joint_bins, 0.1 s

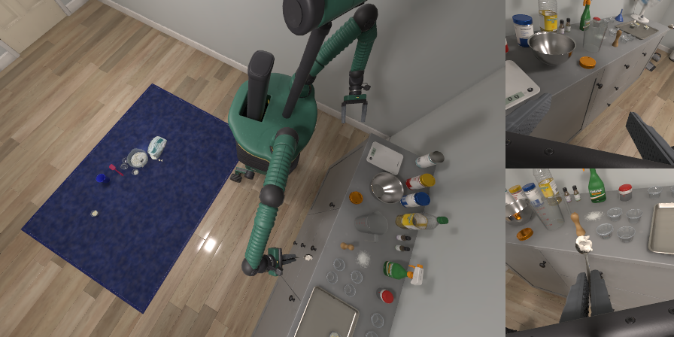R joints 90 67 3 57 49 84 57, 281 -705 984, 76 29 -58, 31 -95 -6, 6. L joints 40 29 13 134 73 55 20, 430 132 1021, 35 -77 -53, -91 -41 -1, 110. Torso joints 691. Base. Camera 9 -649 2012, -5 29 -95, 95 31 4

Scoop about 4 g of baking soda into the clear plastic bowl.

128 127 128 129 128 128 128 1 128 128 128 128 128 128 128 255 128 124 105 117
